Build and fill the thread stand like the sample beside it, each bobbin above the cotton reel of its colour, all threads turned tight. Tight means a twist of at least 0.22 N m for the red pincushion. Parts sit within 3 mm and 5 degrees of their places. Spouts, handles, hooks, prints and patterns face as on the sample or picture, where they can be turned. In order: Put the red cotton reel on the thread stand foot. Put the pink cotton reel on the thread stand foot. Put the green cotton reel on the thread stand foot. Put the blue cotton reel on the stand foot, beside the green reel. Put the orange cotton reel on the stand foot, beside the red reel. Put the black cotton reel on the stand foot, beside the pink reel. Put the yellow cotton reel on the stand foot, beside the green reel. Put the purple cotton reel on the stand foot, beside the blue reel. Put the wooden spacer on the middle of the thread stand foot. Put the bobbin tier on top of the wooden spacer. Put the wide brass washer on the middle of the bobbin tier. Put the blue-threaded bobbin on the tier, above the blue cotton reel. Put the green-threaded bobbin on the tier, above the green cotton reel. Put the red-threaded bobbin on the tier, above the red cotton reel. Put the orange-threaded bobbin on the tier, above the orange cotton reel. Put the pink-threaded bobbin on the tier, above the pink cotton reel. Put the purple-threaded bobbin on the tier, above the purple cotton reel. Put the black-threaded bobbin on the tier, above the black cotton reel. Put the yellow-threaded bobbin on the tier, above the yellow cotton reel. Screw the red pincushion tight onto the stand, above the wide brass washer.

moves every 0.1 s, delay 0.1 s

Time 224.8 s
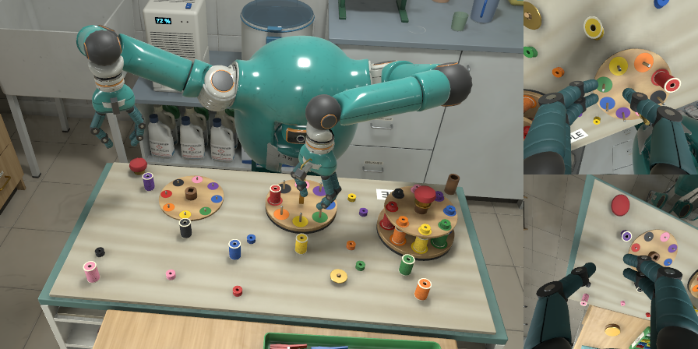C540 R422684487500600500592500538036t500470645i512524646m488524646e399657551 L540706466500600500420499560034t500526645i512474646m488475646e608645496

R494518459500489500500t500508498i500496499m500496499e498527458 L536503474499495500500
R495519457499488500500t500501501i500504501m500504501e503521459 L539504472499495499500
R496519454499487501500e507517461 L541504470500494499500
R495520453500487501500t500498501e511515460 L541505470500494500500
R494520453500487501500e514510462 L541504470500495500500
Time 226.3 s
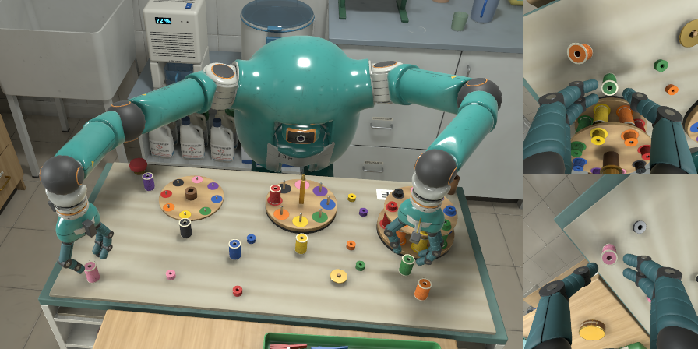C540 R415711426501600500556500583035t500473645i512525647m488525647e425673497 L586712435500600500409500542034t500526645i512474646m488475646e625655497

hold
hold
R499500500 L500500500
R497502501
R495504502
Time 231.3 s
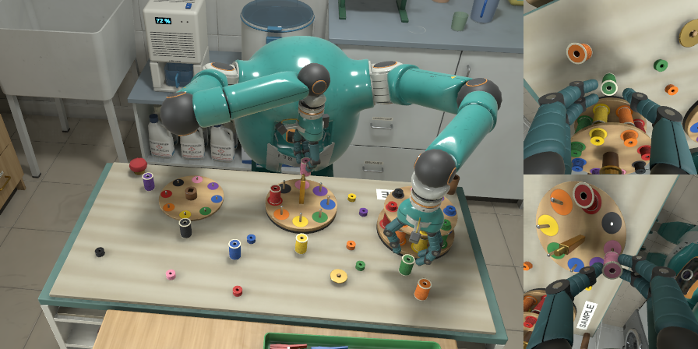C540 R532704500500600500468500595019t500482645i512518646m488517646e460659484 L586712435500600500409500542034t500526645i512474646m488475646e625655497

hold
R500501500
R499500500500499500500
R499500500
hold
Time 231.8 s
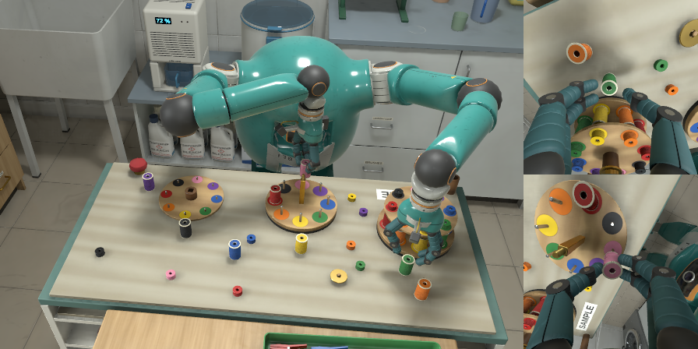C540 R532705500500600500467500594019t500482645i512518646m488517646e460659484 L586712435500600500409500542034t500526645i512474646m488475646e625655497

L500501500
R498503501 L501505500
R495506501501500500500 L501510500500499500500t500498500i500503500m500503500
R496505501 L500512500t500497500
R498504500 L500512500t500498500
R500506500 L501509500t500496500i500504500m500504500
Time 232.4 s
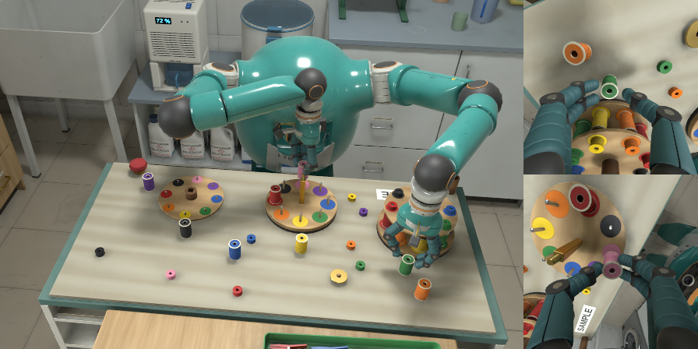C540 R531707500500600500467500594019t500482645i512518646m488517646e459661484 L586716435500600500409500542030t500524645i512477646m488477646e626657497

R500508500 L500505500t500496501i500504501
R500512500 Li500504500m500504500
R500514500 Lt500496500i500505500m500504500
R500511500 Lt500496499i500503499m500502500
R500507500 Lt500489496i500508498m500507498
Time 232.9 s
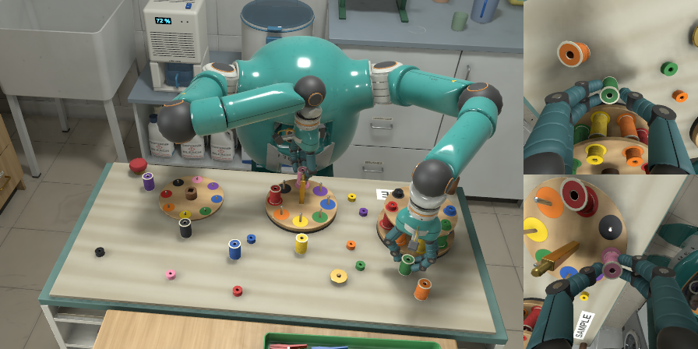C540 R531712500500600501467499594019t500482645i512518646m488517646e458664483 L586718435500600500409500541021t500520646i512482647m488481646e626658497

R500504501 Lt500483493i500512496m500512496
Lt500486494i500511496
Rt500510496m500493498 Lt500487495
Rt500512496i500491497m500492498 Lt500489496i500510497
Rt500510497i500492498m500494498 Lt500490496i500509497m500510497
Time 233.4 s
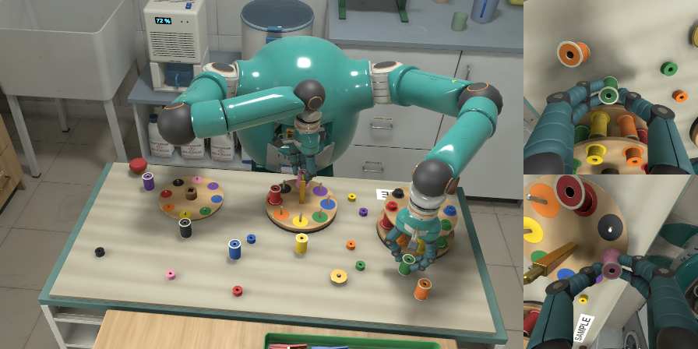C540 R531714500500600500467500594018t500482645i512518646m488517646e458665483 L586718435500600500409500541017t500517645i512483646m488482646e626658497

Rt500503499i500497499m500498499 Lm500509497
R500501500500499500500t500499500i500501500m500501500 Li500508497
Rt500498500i500502500m500502500 Lt500491497i500508498
Rt500497500i500503500m500504500
R500499500t500496500i500504500m500505500 L499497502
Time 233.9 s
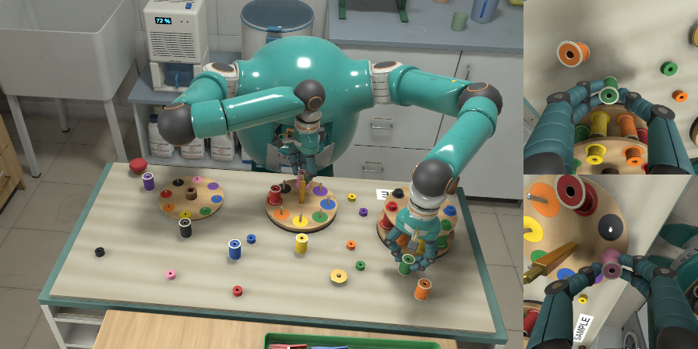C540 R531714500500600500466500594022t500480645i512520646m488519646e458665483 L586718435500600500409500541017t500517645i512483646m488482646e626658497

R500496500t500495500i500505500m500505500e499493502 L496494504i500507498
R500490500t500496500m500504500e500490503 L491490508t500491497m500508498
R500484500 L485488512t500492497i500506498m500507498
R500483499 L479486517
R498482498500501500500t500499500 L473485522
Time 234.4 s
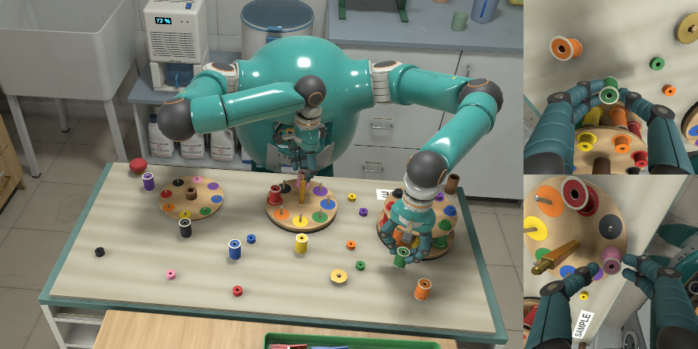C540 R531709500500600500466500594033t500474645i512525646m488524646e458661484 L581714439500600500409500541018t500518645i512483647m488482646e626654498

R495475494 L470486525t500493498
R492467488 L469489526e492486503
R486470480500500501500e487483510 L469492526i500505498m500506498
R480477472e480485512 L468494526
R474491465e475498509 L467495527
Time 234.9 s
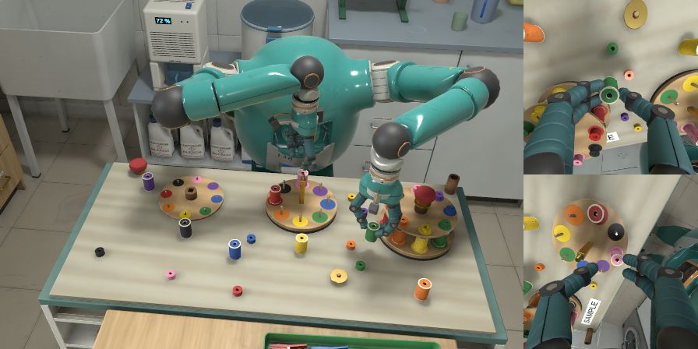C540 R526695493500600500467499594034t500473645i512525646m488525646e452653489 L564707452500600500409500541018t500518645i512483646m488482646e621648499

R471504461 L468495527t500493498
R470513459 L468494526
R470517458500499500500 L470495525
R470517458 L474496522
R470517458 L479497518
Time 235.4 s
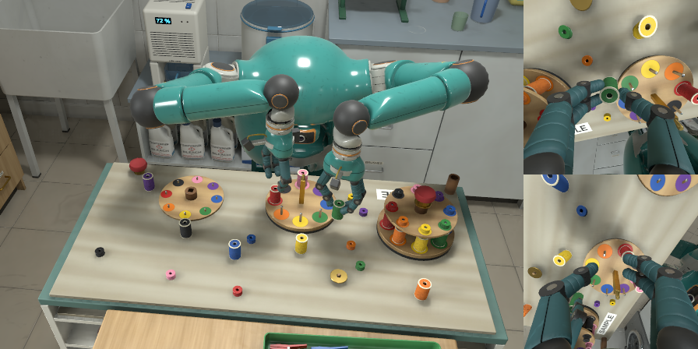C540 R510699471500600501466499594034t500473645i512525646m488525646e440661490 L547704466500600499409500541018t500518646i512483646m488482646e613643498

R470517459 L485498512
R470517459 L491499507t500494498i500504499m500505498
R473516462499499500500 L496502503
R476514467 L499506501
R483510477 L500507500
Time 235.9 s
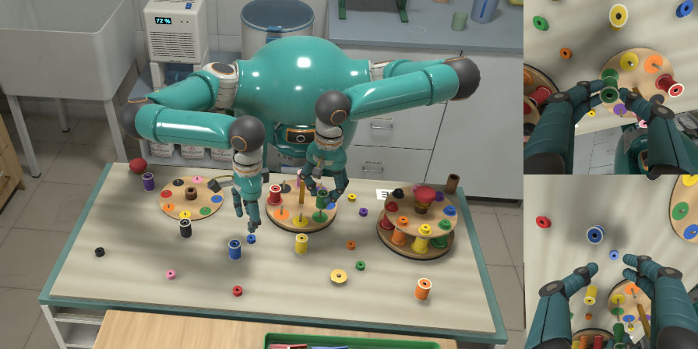C540 R494707449500600501465499594034t500473645i512525646m488525646e435668491 L540704471500600500409500541018t500518646i512483646m488482646e610643498

R490506486 L500504500
R496506493
R499507498 L501501500
hold
hold
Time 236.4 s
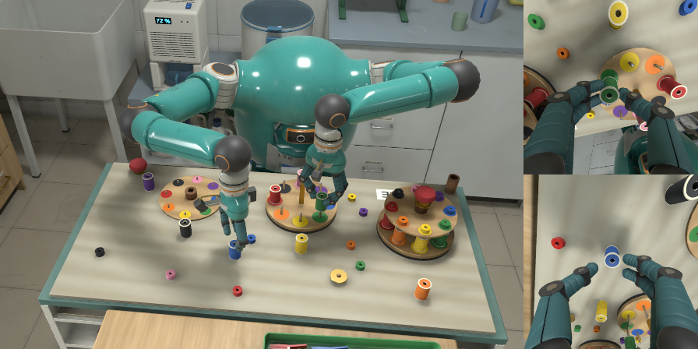C540 R490711443500600500465500594034t500473645i512525646m488525646e435670491 L541706471500600500409500541018t500518646i512483646m488482646e610644497

hold
R499505500 L500501500
R498511500t500503500i500498500m500498500 L501503499
R498513500t500504499e497502502 L501506499e500500500
R499512501t500503500 L500509500e499500500
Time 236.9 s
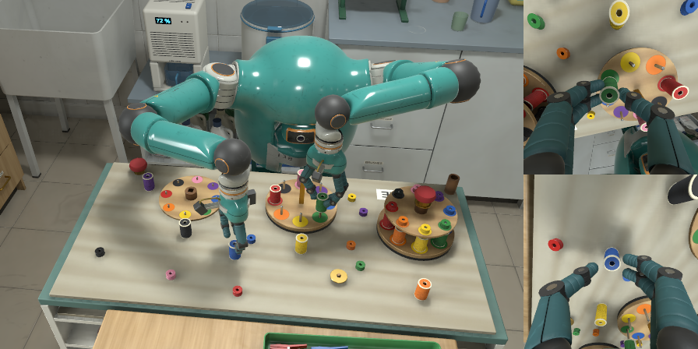C540 R490715443500600500465500594031t500475645i512524646m488524646e434671491 L541708471500600500409500541018t500518646i512483646m488482646e610644497

R500508501t500504500i500496500m500496500 L500512501500501500500
R500505500m500496501 L500514500
Rt500504501i500496501 L500511500
Rt500504500i500496500m500496500 L500507500
Rt500501500i500499500m500499500 L500503500
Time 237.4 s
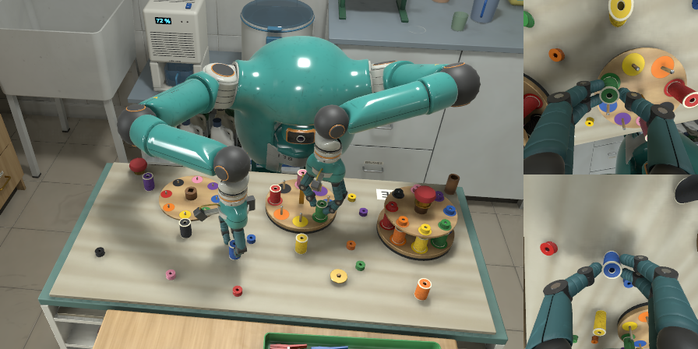C540 R490718444500600500465500594022t500480646i512520647m488520647e434671491 L541713471500600500409500542018t500518646i512483646m488482646e610646496

Rt500507497i500495498m500494498
Rt500513494i500490496m500489496
Rt500515494i500488496m500488496
Lt500495498i500503499m500504499
Rt500514495i500488496m500488496 L500501500500499500500t500498500i500501500m500501500
